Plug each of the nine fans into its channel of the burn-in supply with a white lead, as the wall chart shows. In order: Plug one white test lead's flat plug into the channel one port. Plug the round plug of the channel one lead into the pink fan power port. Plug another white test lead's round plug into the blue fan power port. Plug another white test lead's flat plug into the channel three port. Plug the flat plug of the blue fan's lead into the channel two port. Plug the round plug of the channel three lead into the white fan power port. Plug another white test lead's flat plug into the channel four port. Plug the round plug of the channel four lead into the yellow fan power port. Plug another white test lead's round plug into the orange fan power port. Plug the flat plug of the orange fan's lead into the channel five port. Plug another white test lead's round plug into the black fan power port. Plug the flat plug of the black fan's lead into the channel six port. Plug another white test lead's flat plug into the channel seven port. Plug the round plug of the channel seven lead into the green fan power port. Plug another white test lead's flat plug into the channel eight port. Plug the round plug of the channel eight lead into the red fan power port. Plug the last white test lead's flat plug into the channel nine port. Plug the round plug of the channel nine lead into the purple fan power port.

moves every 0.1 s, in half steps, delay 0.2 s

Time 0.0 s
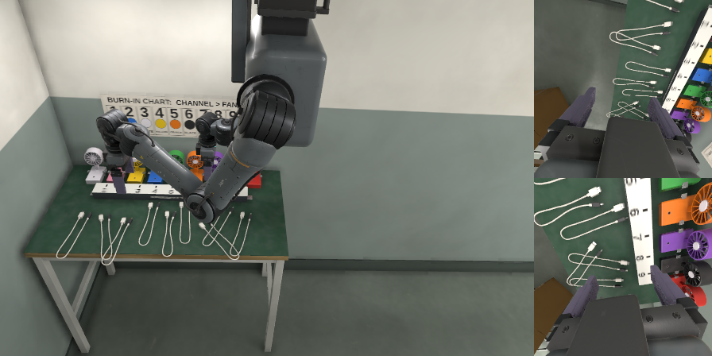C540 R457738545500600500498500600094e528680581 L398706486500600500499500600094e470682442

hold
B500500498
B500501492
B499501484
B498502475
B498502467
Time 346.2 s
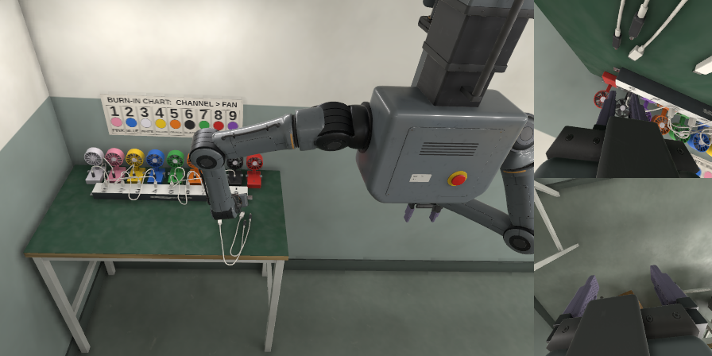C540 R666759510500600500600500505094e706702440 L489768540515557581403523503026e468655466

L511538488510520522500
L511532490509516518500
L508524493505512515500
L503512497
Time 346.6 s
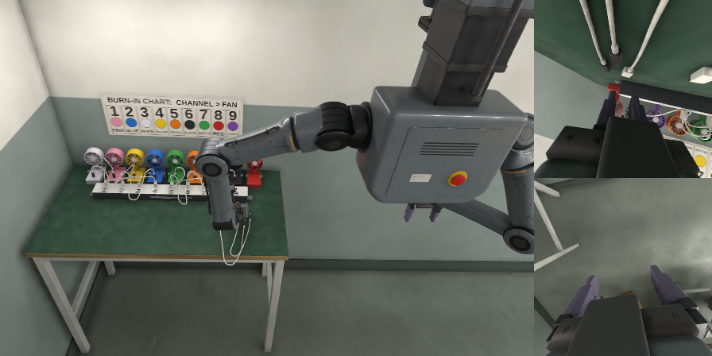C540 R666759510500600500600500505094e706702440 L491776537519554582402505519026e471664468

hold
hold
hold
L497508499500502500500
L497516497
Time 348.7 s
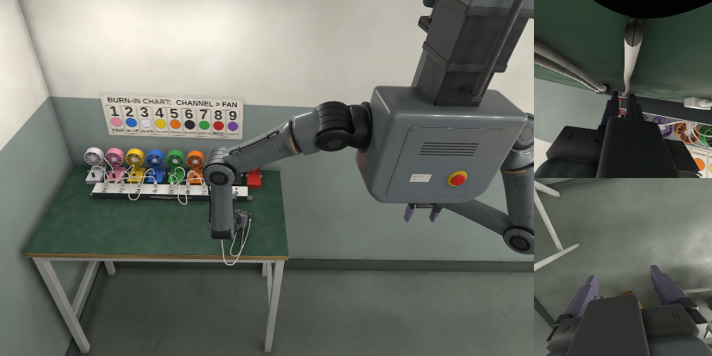C540 R666759510500600500600500505094e706702440 L491784535523554581404500527017e476673469

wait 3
L500480500494504502500
L498460501489506504500
L489452506481508507500
L486454509474508509500
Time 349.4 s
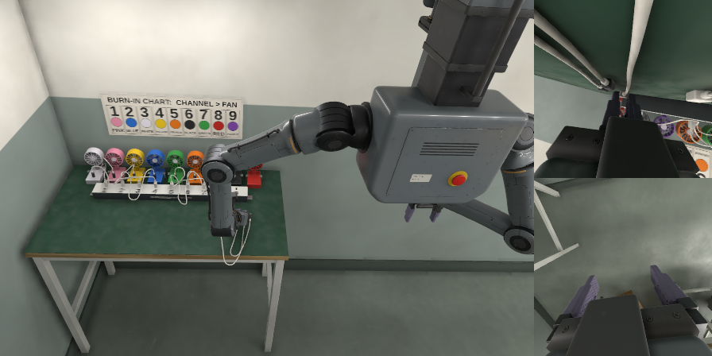C540 R666759509500600500600500505094e706702440 L492781535523557579404499529015e475670469

L483456517470508511500
L478462523470508511500
L478470527470508511500
L480478528470508511500
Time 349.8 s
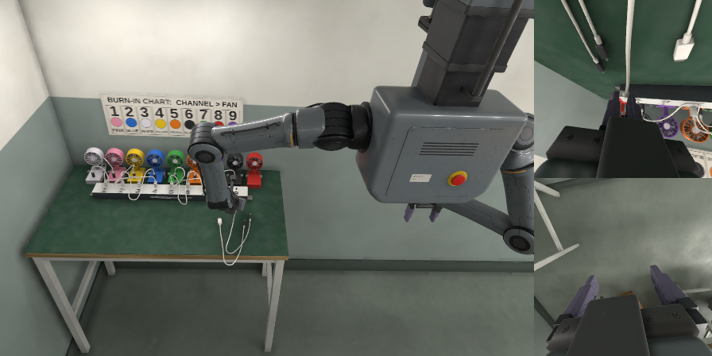C540 R666759510500600500600500505094e705702440 L488772538522573565406498534015e467651467

L484484527470510513500
L485488524472512516500
L487490524474514518500
L489492523476516517500
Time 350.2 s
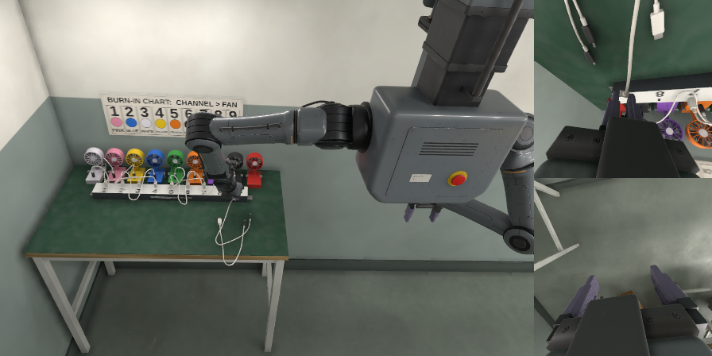C540 R666759510500600500600500505094e706702440 L484767543520586548408499540015e465644468

L490494520479516518500
L491494522479516518500e512504551
L493494522477518519500
L490492525477518519500
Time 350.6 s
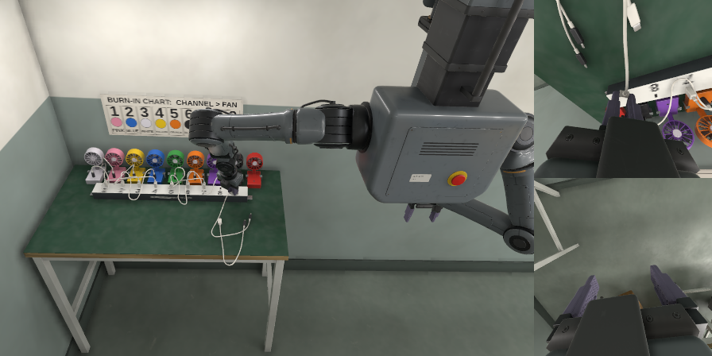C540 R666759510500600500600500505094e706702440 L481765548511595528415494552015e466644475

L490496520477516519500
L492496520479516518500
L494496519479518518500
L491496518477518519500
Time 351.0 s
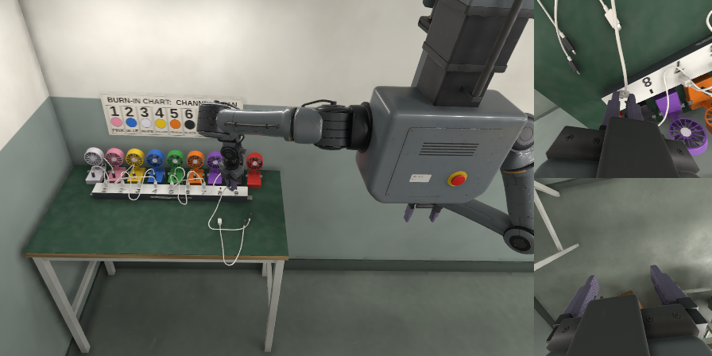C540 R666759510500600500600500505094e706702440 L479764553500599510424493564015e470645488

L491496518477516519500
L491496516477516519500
L491496516479518518500
L490496514479518518500
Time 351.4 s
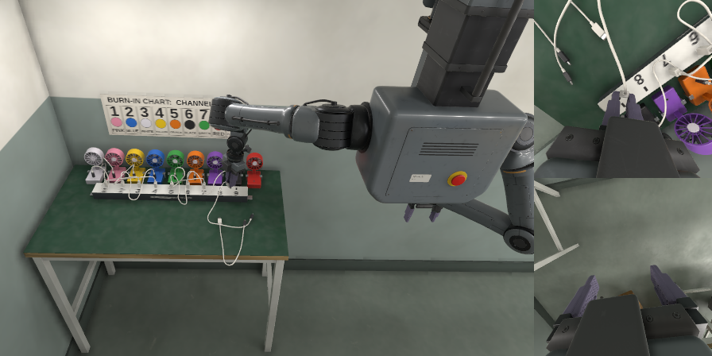C540 R666759510500600500600500505094e706702440 L477763556486599494434496575015e477647502

L490496514483520519500
L490498514487522517500
L489500512490526514500
L492502513494530513500
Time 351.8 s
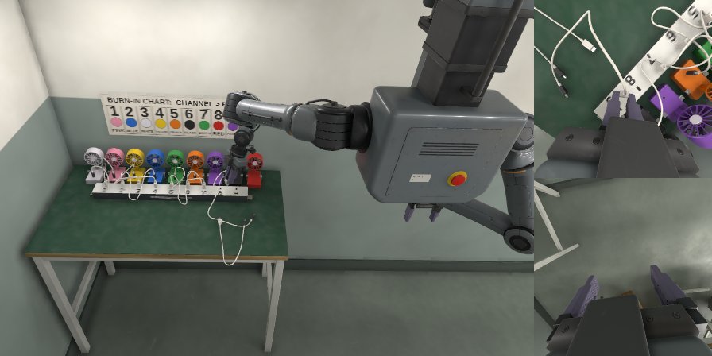C540 R666759510500600500600500505094e706702440 L475762560471594483447499585015e487650514

L493506515496530512500
L493508515498530511500
L492510513498530511500
L489512512496530512500
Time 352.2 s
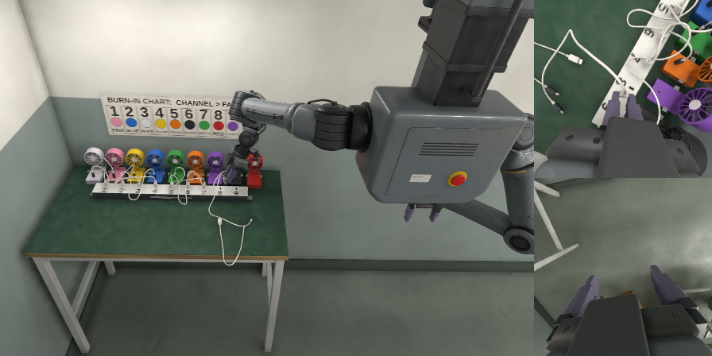C540 R666759510500600500600500505094e706702440 L473763562460591486464499593015e492651519

L489516510496530512500
L488520508497530510500
L484530503498522505500
L484536502501512502500
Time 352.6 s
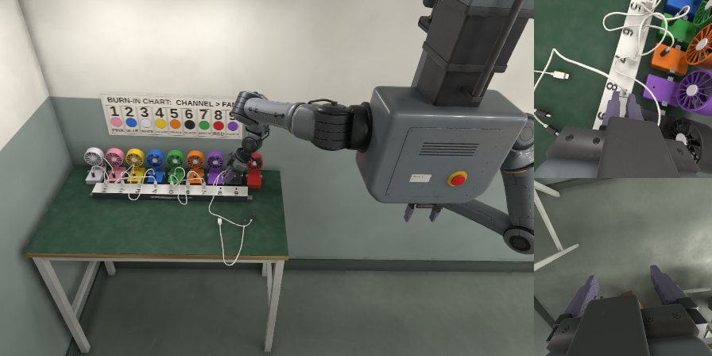C540 R666759510500600500600500505094e706702440 L471766565449586495490500599015e494652520

L491524499
L498506501500502500500
L498500501500502500500
hold
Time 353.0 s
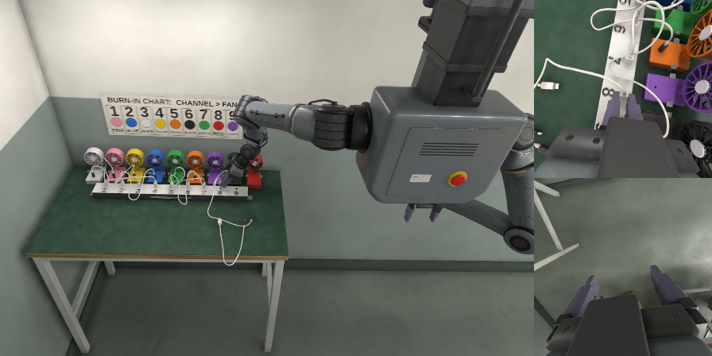C540 R666759509500600500600500505094e706702440 L468772565447585499498500600015e495655520

hold
hold
hold
L503502501
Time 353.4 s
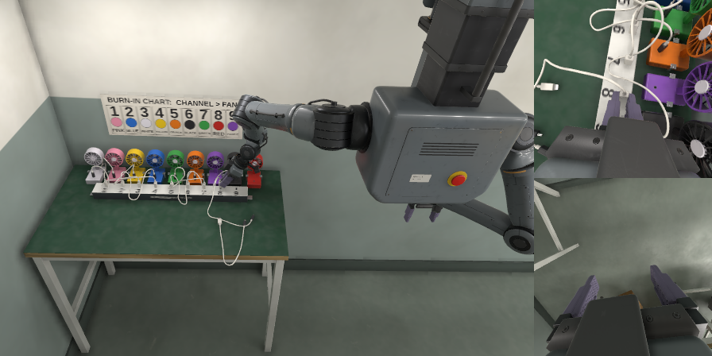C540 R666759510500600500600500505094e706702440 L468772566447585499499500600015e495655520

L503506501502502499500
hold
hold
L500500500
hold
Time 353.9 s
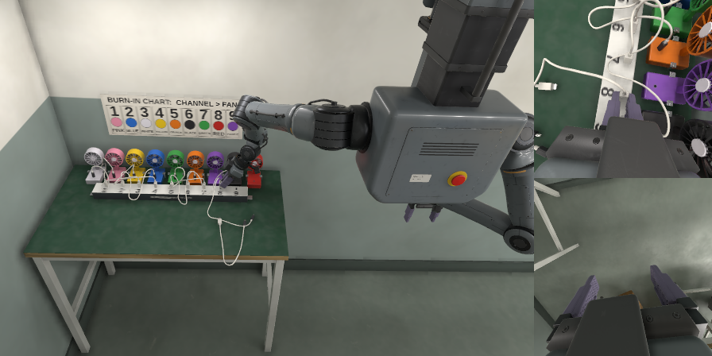C540 R666759510500600500600500505094e706702440 L468773566447585500500499600015e495655520

hold
L500504500
L500508500
L502510499499500498500
L502510499
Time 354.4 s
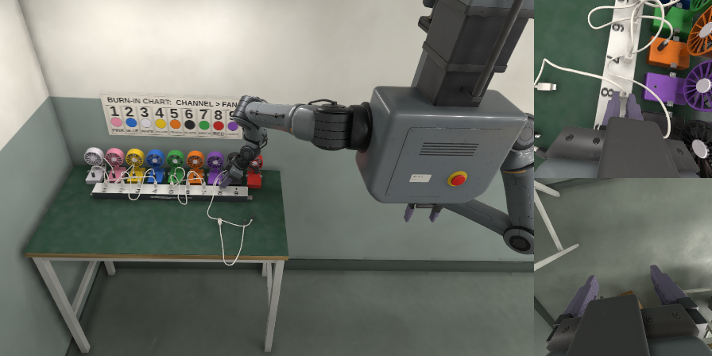C540 R666759510500600500600500505094e706702440 L468773566447585501500499600015e495656520

L502512499
L502514499
L502514499
L502514499
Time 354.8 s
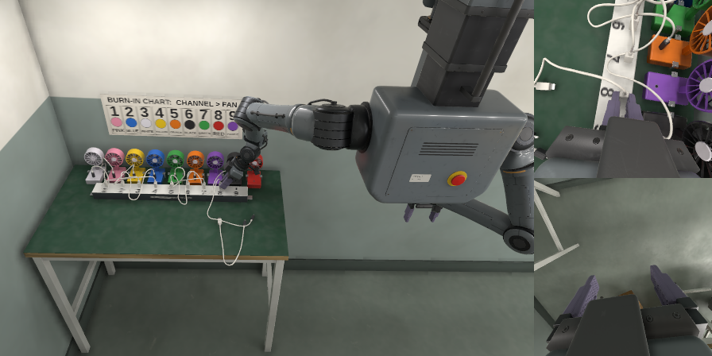C540 R666759510500600500600500505094e706702440 L468774566447585500499500600015e496657520

L502516499
L504518499
hold
hold
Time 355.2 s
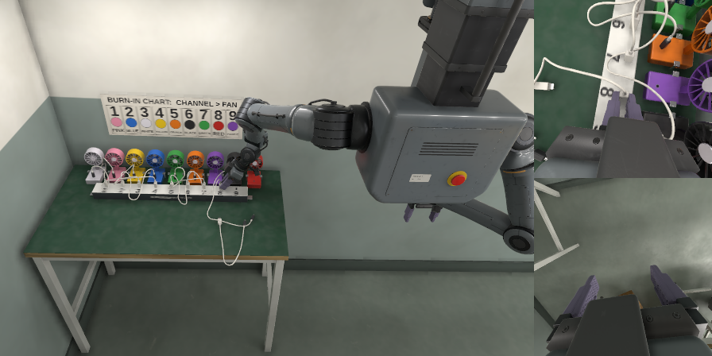C540 R666759510500600500600500505094e706702440 L468775566446584500499500600015e498658520

hold
L502512499
L502508499
L502504499
L502500499
L502498499
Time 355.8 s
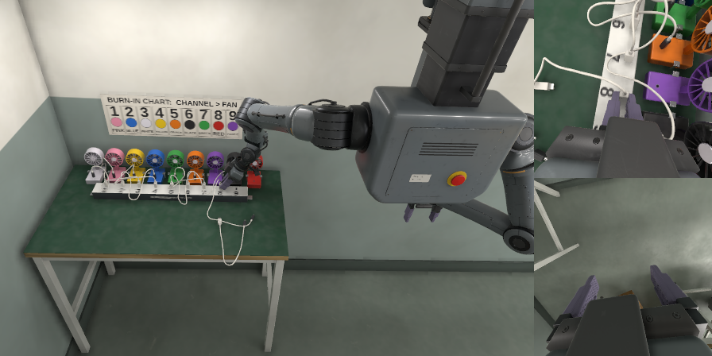C540 R666760510500600500600500505094e706702440 L468775566447585500499500600015e497658520

hold
hold
hold
L502498499500500500514
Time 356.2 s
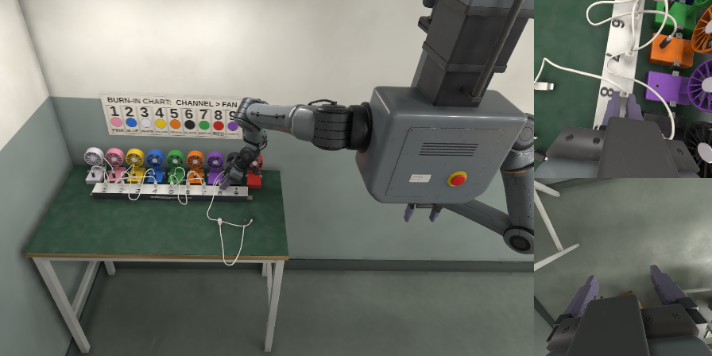C540 R666759510500600500600500505094e706702440 L468775566448585500500499600015e496657520

L502498499500500500509
hold
hold
hold
hold
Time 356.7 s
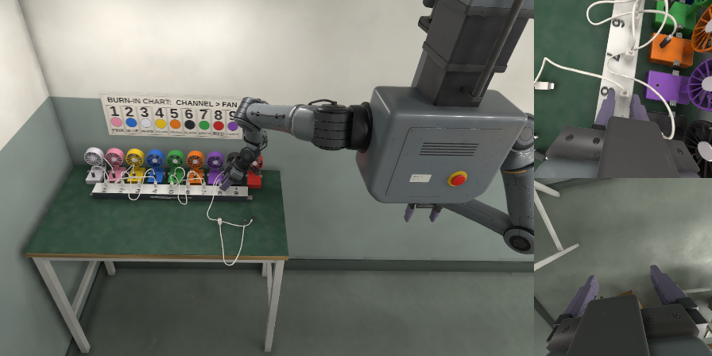C540 R666759510500600500600500505094e706702440 L469775566448585501500499600029e496657520

hold
hold
L504490501
L511480500
L515466501
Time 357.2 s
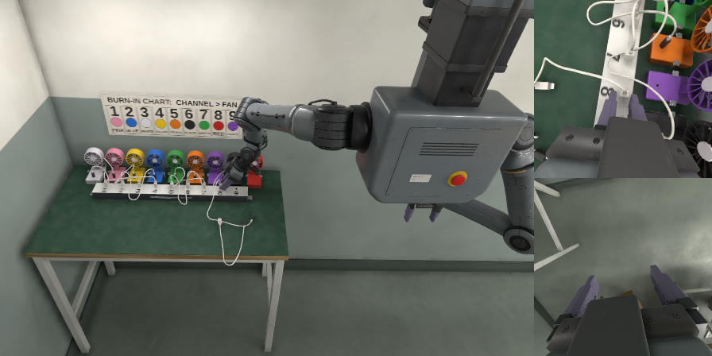C540 R666759510500600500600500505094e706702440 L469775566448585500500499600024e496657520

L519456500
L517452500
L515452499
L512452498
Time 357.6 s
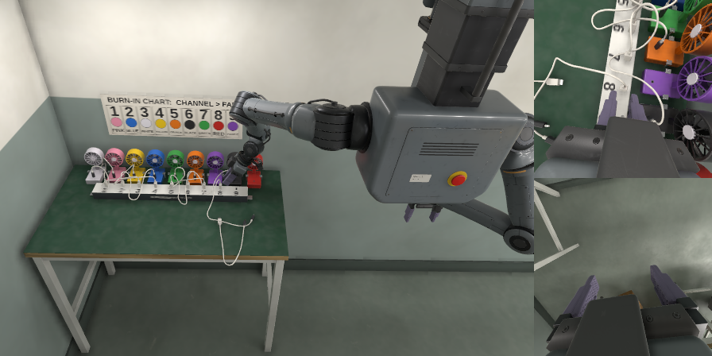C540 R666759510500600500600500505094e706702440 L472766566448585501500499600024e493652519

L509452501
L504460501
L504472501
L502486499
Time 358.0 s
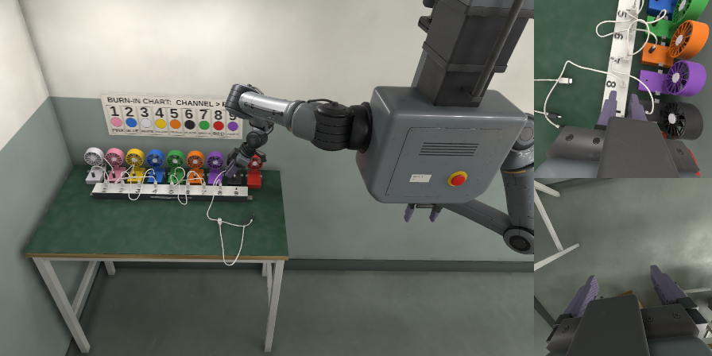C540 R666759510500600500600500505094e706702440 L475756566448585501500499600024e489645518

hold
hold
L505502496505498496503
L514502491512496492500
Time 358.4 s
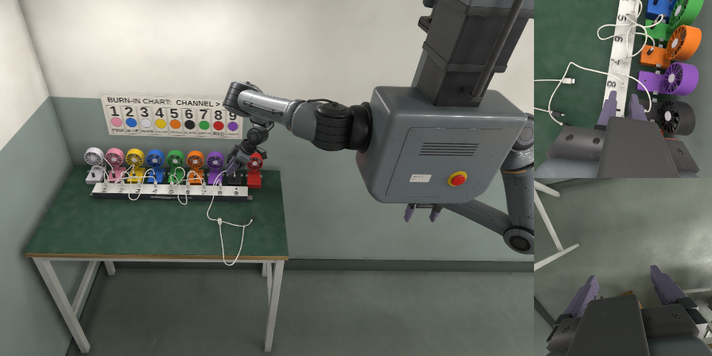C540 R666759510500600500600500505094e706702440 L475753566448585501500499600024e488643517

L519502487518492485500
L524502485523492481495
L526502484525492481500
L526502482527490480500
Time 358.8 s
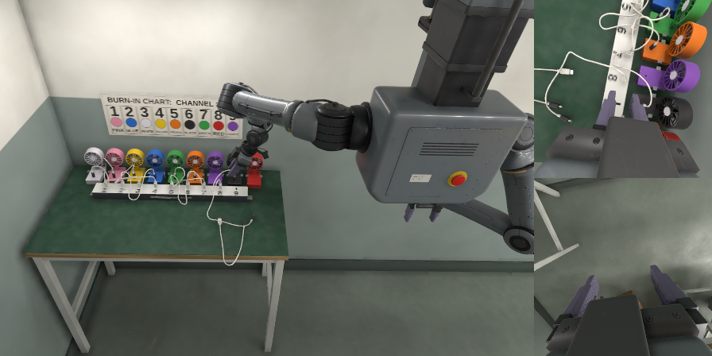C540 R666759510500600500600500505094e706702440 L478753564455589508495489599027e483641512

L524502483527490480505
L522502484525492481500
L522502484525492481500
L522502484526490478500
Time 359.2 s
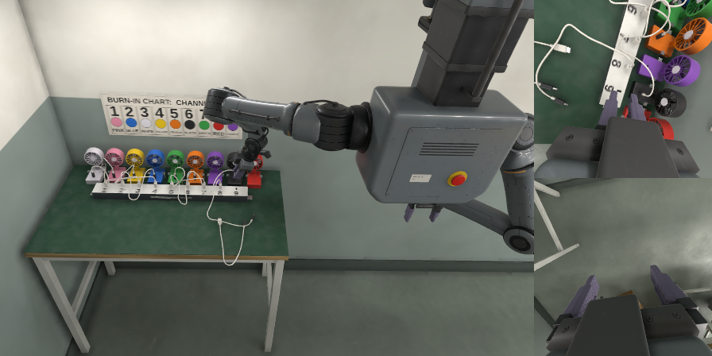C540 R666759510500600500600500505094e706702440 L484753560466591521486473595022e474640499

L518502485526492478500
L516502486525492481500
L516500486524494477500
L516502486522496473500
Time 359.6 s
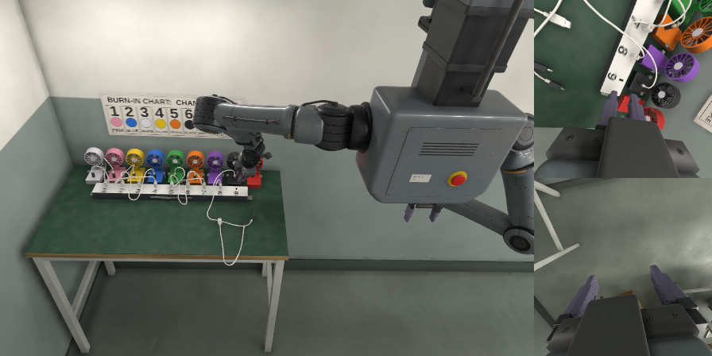C540 R666759510500600500600500505094e706702440 L489754557479590539473456586022e468639486

L514502485520498474500
L514502486518500472500
L514502486517500471500
L512502487519500470500
